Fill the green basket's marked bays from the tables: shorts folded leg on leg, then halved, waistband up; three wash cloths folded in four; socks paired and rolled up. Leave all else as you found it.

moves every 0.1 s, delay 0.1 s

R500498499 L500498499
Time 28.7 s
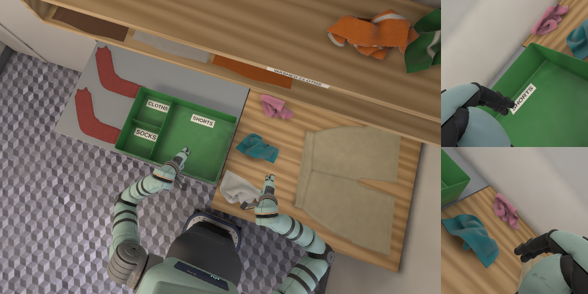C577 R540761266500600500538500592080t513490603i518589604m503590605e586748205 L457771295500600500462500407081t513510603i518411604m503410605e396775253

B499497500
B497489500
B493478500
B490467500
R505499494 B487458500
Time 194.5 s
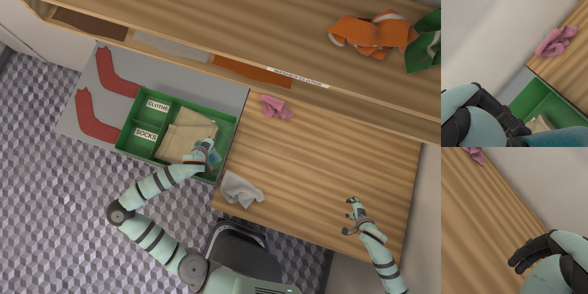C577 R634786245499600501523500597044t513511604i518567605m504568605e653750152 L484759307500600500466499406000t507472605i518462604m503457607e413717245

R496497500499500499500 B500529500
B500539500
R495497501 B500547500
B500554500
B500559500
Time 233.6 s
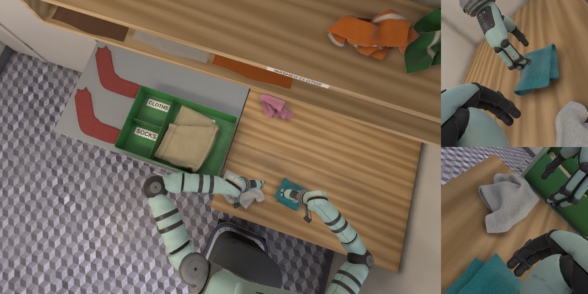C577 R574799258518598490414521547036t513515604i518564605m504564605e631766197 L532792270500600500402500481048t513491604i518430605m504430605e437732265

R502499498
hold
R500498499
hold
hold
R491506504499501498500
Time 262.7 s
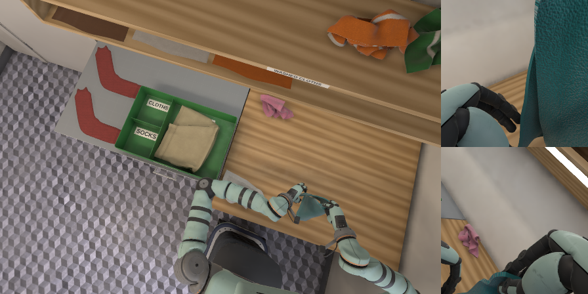C577 R591739249499594534498466594000t513533605i518544606m502541606e649732172 L582777260553583484455512412030t513483604i517439605m504441605e481768267

Lt500496500i500504500m500505500
Lt500496500i500504500m500505500
Lt500496500i500504500m500505500
Lt500496500i500504500m500505500
Lt500496500i500504500m500505500
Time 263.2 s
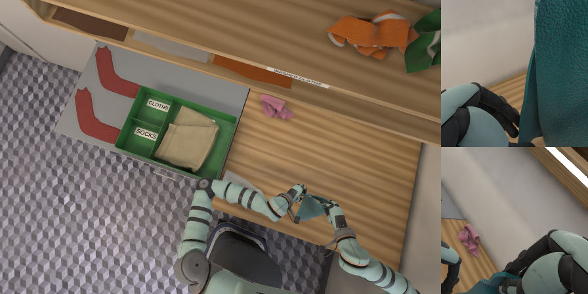C577 R591739249499594534498466594000t513533605i518544606m502541606e649732172 L582777260553583484455512412016t513476604i517446605m504449605e481768267

Lt500496500i500504500m500505500
Lt500496500i500504500m500505500
Lt500495500i500504500m500505500
Lt500495500i500504500m500505500
Lt500495500i500505500m500506500
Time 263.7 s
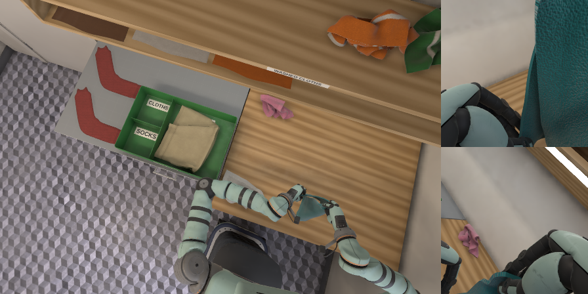C577 R591739249499594534498466594000t513533605i518544606m502541606e649732172 L582777260553583484455512412005t513471605i517452605m504456606e481768267

Lt500494500i500505500
Lt500494499i500506499
Lt500496498i500507498
Lt501489497i500505498m500506497
Lt502476491i499511495m501509494
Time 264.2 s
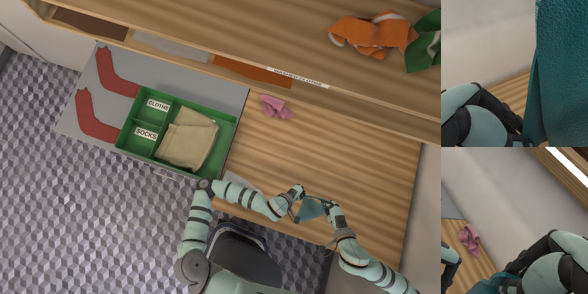C577 R591739249499594534498466594000t513533605i518544606m502541606e649732172 L582777260553583484455512412001t512472606i518457606m503458607e481768267

Lt504466485i498517491m502513492
Lt505463481i498520489m501514491
hold
hold
hold
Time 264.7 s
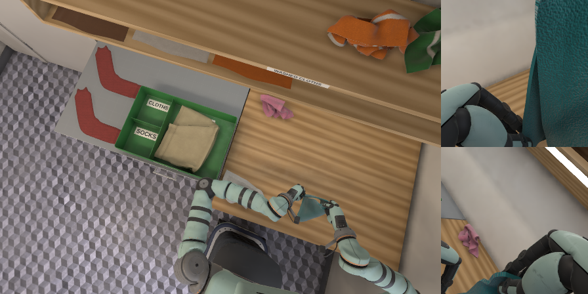C577 R591739249499594534498466594000t513533605i518544606m502541606e649732172 L582777260553583484455512412000t512469606i517457605m504458607e481768267

hold
hold
hold
hold
hold
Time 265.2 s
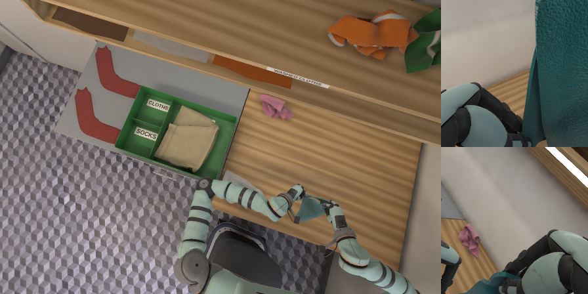C577 R591739249499594534498466594000t513533605i518544606m502541606e649732172 L582777260553583484455512412000t512469606i517457605m504458607e481768267

hold
hold
hold
hold
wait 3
R503501496499496499500 L495494500501501502500
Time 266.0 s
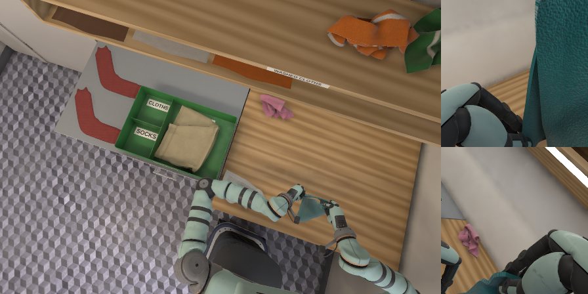C577 R591739249499594534498466594000t513533605i518544606m502541606e649732172 L582777260553583484455512412000t512469606i517457605m504458607e481768267

R507503494497490498500 L490489500502501504500
R509505493496488499500e505514486 L489487499503502505500
R510505493497487499500 L488487500503502506500
R509506493496486499500 L488486500503502507500
R509506492495486498500 L488486499503502507500
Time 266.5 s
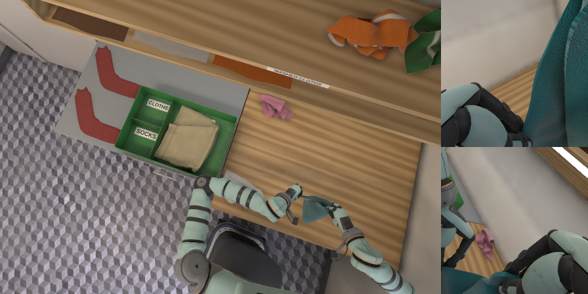C577 R596742245495596528478471593000t513533605i518544606m502540606e651737165 L577772260545588487451512413000t512469606i517457605m504458607e479762269

R508505492496486498500 L488487499503502507500
R507505493496485499500 L488487498503502508500
R507506493496484499500 L489487497503503508500
R506506493496484498500 L490487496503503507500
R504505493496484497500 L491488495503502507500
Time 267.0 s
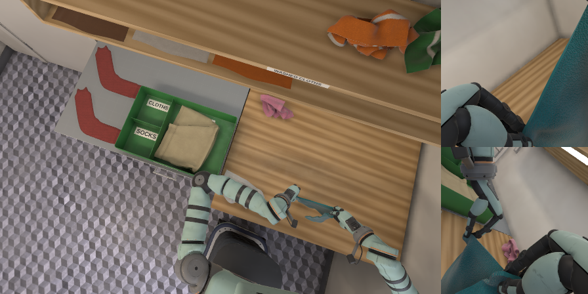C577 R601746241490598519451479585000t513533605i518544606m502540606e652741159 L571766260531595491446510417000t512469606i517457605m504458607e478751271

R503506493496484497500 L491488495503501507500
R502506493496484497500 L492489495504501506500
R502505493497485496500 L492489494504500506500
R501505494497485496500 L492489494504500506500
R501505493497485496500 L492490493504500506500
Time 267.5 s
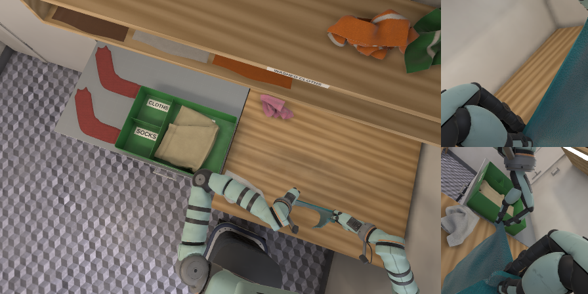C577 R603750238492599509427488567000t513534605i518544606m502540606e652744161 L567760257519598497443509418000t512469606i517457605m504458607e480740272

R501504493497485496500 L493491492503501505500
R500504493497485496500 L493491492503501505500
R499504494498486496500 L493492492503500505500
R498504494498487496500 L494492492503500505500
R498503494498488497500 L494493492503500505500
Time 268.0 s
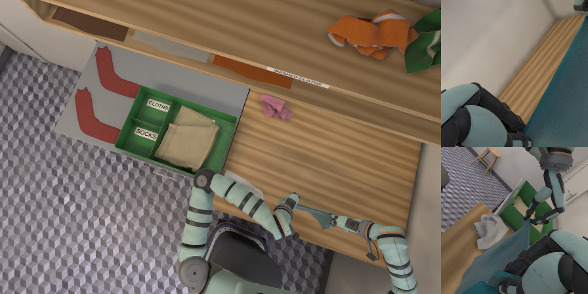C577 R604754234497600503410496544000t513534605i518544606m502540606e651744165 L563757253509600503442508419000t513469606i517457605m504459607e482730271

R498502495498490497500 L495494493503500504500
R498501497499494498500 L497496495
hold
hold
hold
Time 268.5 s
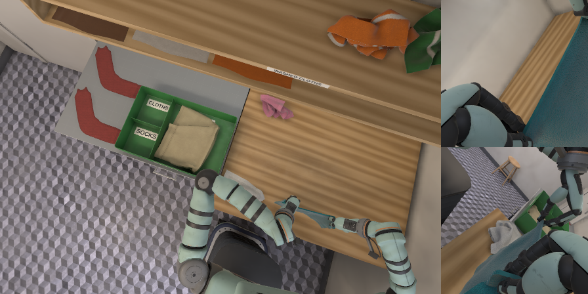C577 R603755233500600500405500532000t513534605i518544606m502540606e651744168 L562755251505600507441508419000t513469606i517457605m504459607e484724270

hold
hold
hold
hold
hold
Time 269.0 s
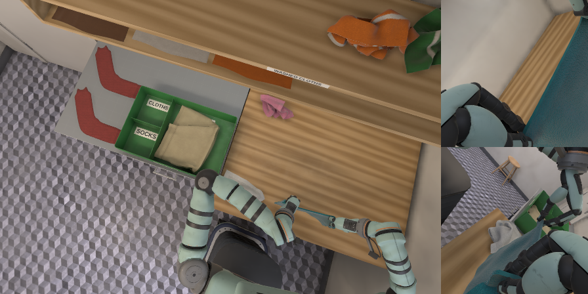C577 R603755233500600500405500532000t513534605i518544606m502540606e651744168 L562755251505600507441508419000t513469606i517457605m504459607e484724270

hold
hold
hold
hold
hold
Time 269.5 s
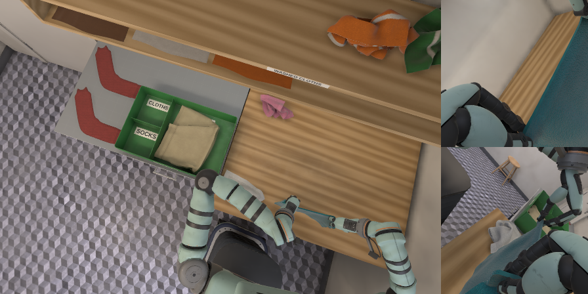C577 R603755233500600500405500532000t513534605i518544606m502540606e651744168 L562755251505600507441508419000t513469606i517457605m504459607e484724270

hold
hold
hold
hold
hold
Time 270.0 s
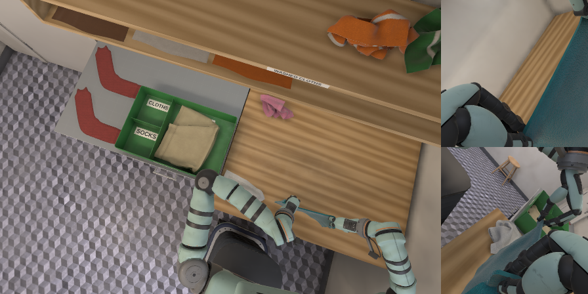C577 R603755233500600500405500532000t513534605i518544606m502540606e651744168 L562755251505600507441508419000t513469606i517457605m504459607e484724270

hold
hold
hold
hold
hold
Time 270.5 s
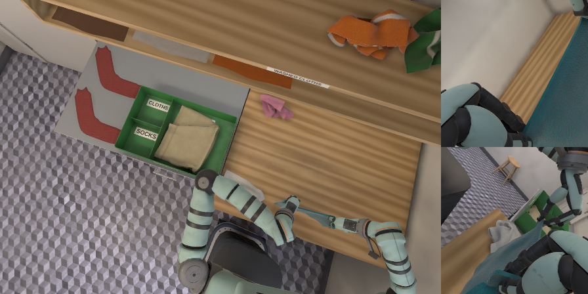C577 R603755233500600500405500532000t513534605i518544606m502540606e651744168 L562755251505600507441508419000t513469606i517457605m504459607e484724270

hold
hold
hold
hold
hold
R498507499 L498507499e501513502
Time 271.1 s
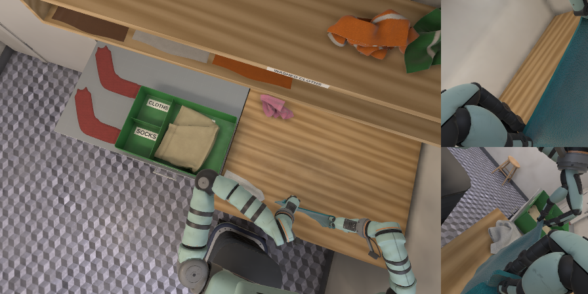C577 R603755233500600500405500532000t513534605i518544606m502540606e651744168 L562755251505600507441508419000t513469606i517457605m504459607e484724270

R499516499 L498516499
R500520501 L500520501
R501520504e498518502 L501521504
R503519509 L502519509
R504517513 L504517513
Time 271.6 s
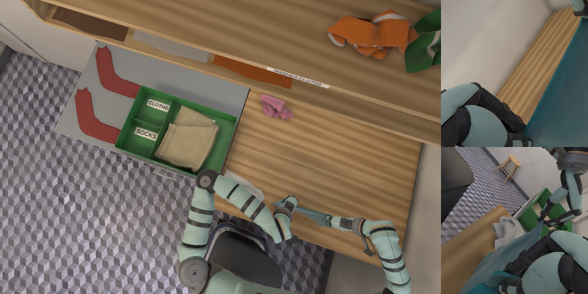C577 R604764233500600500405500532000t513534605i518544606m502540606e650750167 L562764252505600507441508419000t513469606i517457605m504459607e484732271

R506514517 L506514517
R508510520 L507510520
R509508522500500499500 L508508522
R509508523 L509508524
R509509523 L509510524
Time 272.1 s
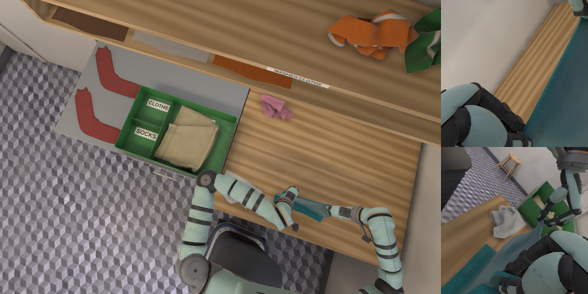C577 R608772244500600500405500532000t513534605i518544606m502540606e648755174 L567772262504600506441508419000t513469606i517457605m504459607e484742271

R509510522 L509511522
R509512522 L509512522
R509514522 L509514522
R507515519 L508516520
R506517516 L506516517
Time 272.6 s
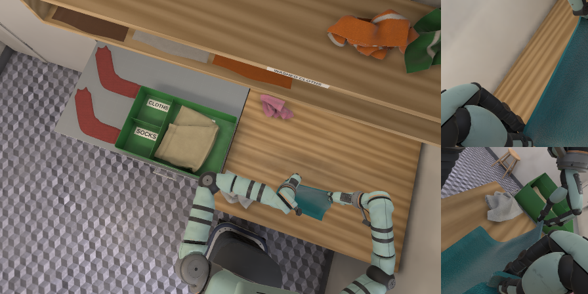C577 R614779257500600500405500532000t513534605i518544606m502540606e643758184 L573779275504600506441508419000t513469606i517457605m504459607e485750270

R504517511 L503516512
R502516505 L501517505
R499516499 L499517499
R497516495 L497515495
R497509495 L497508495
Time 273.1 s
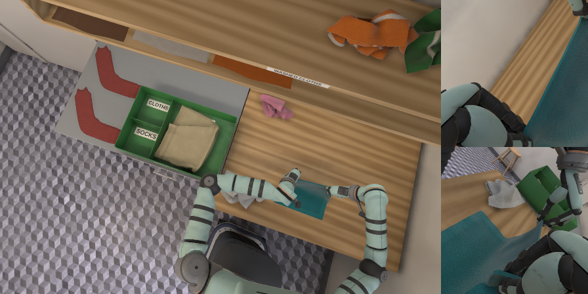C577 R616790262500600500405500532000t513534605i518544606m502540606e639763187 L575790281504600507441508419000t513469606i517457605m504459607e485757269

hold
hold
hold
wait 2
R497501492500497500500 L496501492502498499500
R495503484500494500500 L494503485504496497500
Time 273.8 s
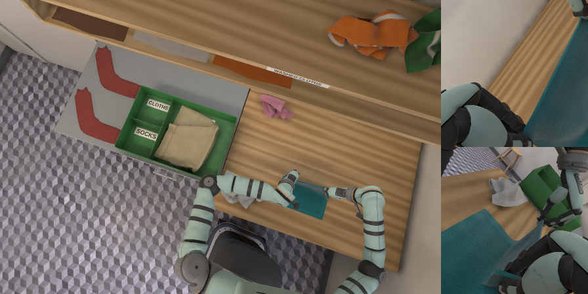C577 R616793261500600500405500532000t513534605i518544606m502540606e640765186 L575792280505600507441508419000t513469606i517457605m504459607e485759269

R493504481500493500500e501509491 L494504482504494497500
R493506481500493500500 L493506481504494497500
R494508481500494500500 L493509481505496497500
R494509481500495500500 L494510481505497498500
R494511481499495500500 L494512480505499498500
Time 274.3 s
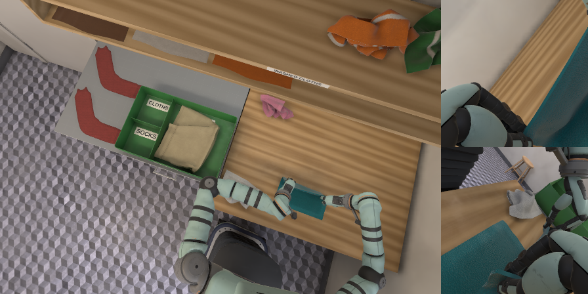C577 R613797252500600500402500521000t513534605i518544606m502540606e641769179 L572796271509598515450518415000t513469606i517457605m504459607e484764267

R494513482499495500500 L494513480505500497500
R494514483500496500500 L494514481505500497500
R495514484500496500500 L494515483505500497500
R495514485500496500500 L494515485505500497500
R495514486500496500500 L495515486505500497500
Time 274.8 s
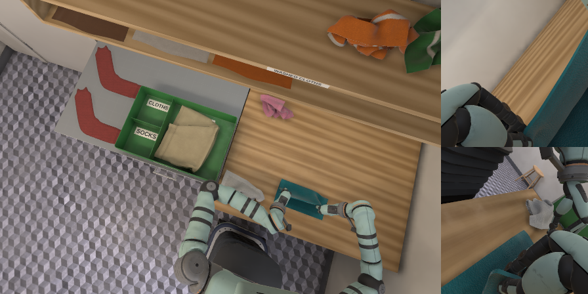C577 R611804243500600500401500513000t513534605i518544606m502540606e642774171 L569803262514596524452528417000t513469606i517457605m504459607e484773264

R496514488499496500500 L496514487504500497500
R497513490499496500500 L496513489504500498500
R498507494 L497508494
L498501498501500499500
hold
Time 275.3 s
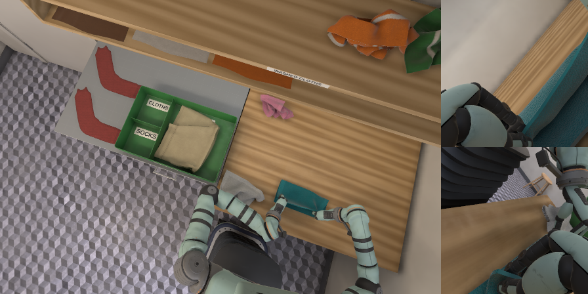C577 R609812236500600500400500506000t513534605i518544606m502540606e642778167 L568812255518593532453537420000t513469606i517457605m504459607e483780260

hold
hold
hold
R498502499500499500500 L499503498501498500500
R498506498 L498507496503497499500
R498507497500498500500 L497508496503497498500e502507495
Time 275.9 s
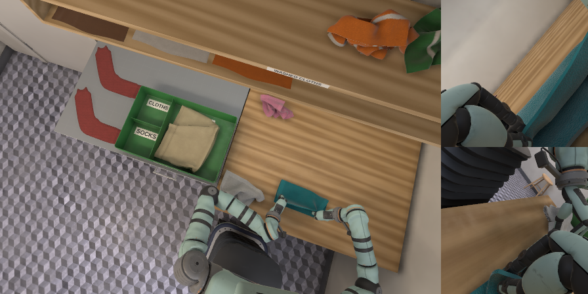C577 R609813236500600500400500505000t513534605i518544606m502540606e641778167 L567813255518593533454538419000t513469606i517457605m504459607e484781259

R498505497 L498507496503497498500e502506496
R498503498 L498504497e502504497
R499500499 Le501500499
hold
hold
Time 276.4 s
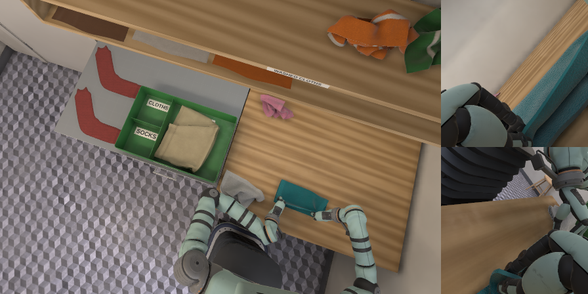C577 R609816236500600500400500504000t513534605i518544606m502540606e641780167 L567816254519591537458542419000t513469606i517457605m504459607e484785257

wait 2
Rt503528485i497481490m502491494
Rt501512494i499494496m501502498
Rt500493499i499509499m500516501
Rt499485500i499515500m500517500
Rt499483500i499514499m501516499
Rt500489501i500508500m501508499
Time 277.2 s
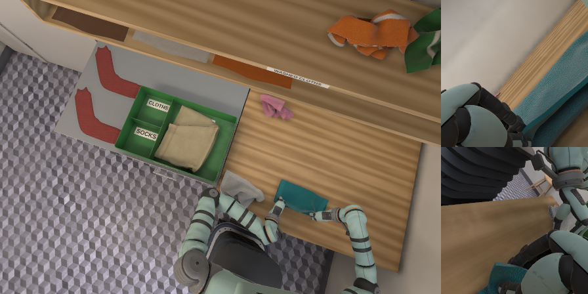C577 R609816236500600500400500504010t513529604i518552605m503552606e641780167 L567816254519591537458542419000t513469606i517457605m504459607e484784257

Rt500497501i500502500m500503500
Ri500499500
Rt500501500m500499500
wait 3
R496495491501501500500
R494492483501503500500
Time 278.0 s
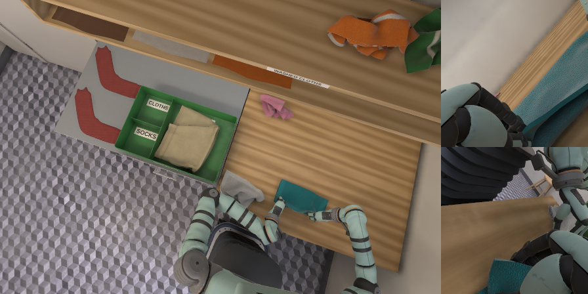C577 R609816236500600500400500504026t513520605i518559605m503559605e641780167 L567816254519591537458542419000t513469606i517457605m504459607e484784257

R495488486500505500500
R498485492499507500500
R499481495500508500500e504494494
R499477497500508500500e505493495
R499474498500508500500
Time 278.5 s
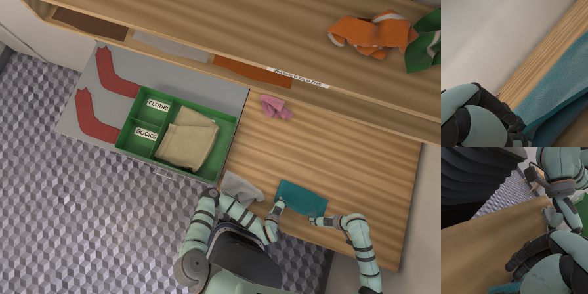C577 R607809230500600500401500514026t513520605i518559605m503559605e644777159 L567816254519591537458542419000t513469606i517457605m504459607e484784257

R499475498500507500500
R499484499
hold
hold
hold
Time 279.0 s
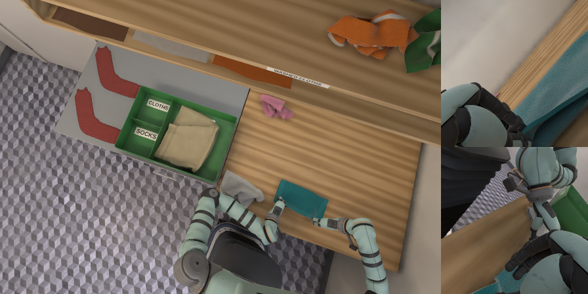C577 R607800229500600500403500524026t513520605i518559605m503559605e646772158 L567816254519591537458542419000t513469606i517457605m504459607e484784257

R500503500501503504500t500497500i500503500m500503500
R502508500503506508500t500496500i500504500m500504500
R503510500504507510500
R502511500504507511500
R501513500504507512500
